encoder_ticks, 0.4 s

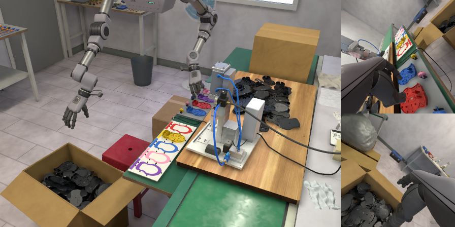R joints 42 -10 24 147 34 -150, 640 -76 50, -1 -11 -99, 100 -9 0, 96, tips 15 -12 123, 26 105 124, 5 106 125, -16 106 122, -40 102 103. L joints -56 13 108 -57 -31 66, 141 387 89, 0 35 -94, -97 -24 -8, 19, tips 15 -23 124, 22 -70 126, 5 -43 74, -11 -40 66, -27 -37 59. Torso joints 580. Base. Camera 1657 929 963, -77 -36 -53, -44 90 2
2527,1938,2319,3721,2433,339,96,15,-12,123,26,105,124,5,106,125,-16,106,122,-40,102,103,1410,2194,3273,1395,1696,2800,19,15,-23,124,22,-70,126,5,-43,74,-11,-40,66,-27,-37,59,580,0,0,2048

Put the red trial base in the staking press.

2527,1938,2320,3720,2433,339,96,15,-12,123,26,105,124,5,106,125,-16,106,122,-40,102,103,1397,2203,3243,1345,1715,2872,19,15,-23,124,23,-70,126,5,-43,74,-11,-40,65,-27,-37,59,580,0,0,2048
